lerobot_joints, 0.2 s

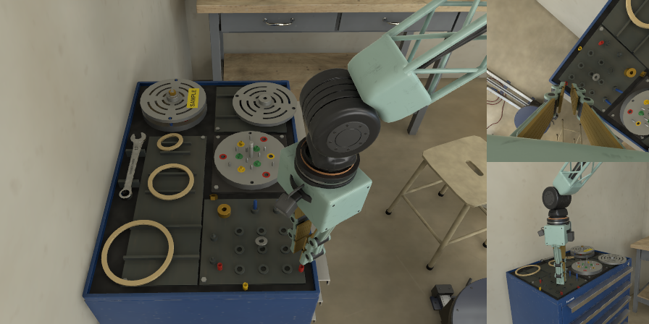R joints -5 40 91 -1 49 -24, 869 75 82, 1 -1 -100, 50 -86 2, 17. Torso joints 163. Camera 991 469 763, -1 -67 -74, -100 1 0
{"j1.pos": -5.4, "j2.pos": 40.2, "j3.pos": 90.5, "j4.pos": -1.0, "j5.pos": 48.8, "j6.pos": -24.1, "grip.pos": 9, "t1.pos": 163.3}

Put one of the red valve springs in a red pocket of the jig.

{"j1.pos": -5.4, "j2.pos": 41.6, "j3.pos": 91.5, "j4.pos": 0.1, "j5.pos": 46.6, "j6.pos": -24.9, "grip.pos": 9, "t1.pos": 163.2}
